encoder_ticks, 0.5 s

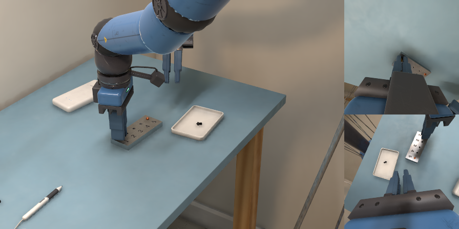R joints 10 34 39 26 -96 48, 532 -193 85, -29 50 -82, 87 50 0, 14. L joints -26 37 29 0 -66 47, 552 -13 27, 0 0 -100, 36 -93 0, 6. Torso joints 816. Camera -119 785 704, 47 -71 -52, -84 -55 -2
2158,2430,2492,2347,957,2592,14,1755,2468,2382,2049,1295,2584,6,816

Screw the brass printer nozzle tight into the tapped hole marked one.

2157,2429,2494,2347,957,2593,14,1756,2466,2387,2049,1293,1862,0,816
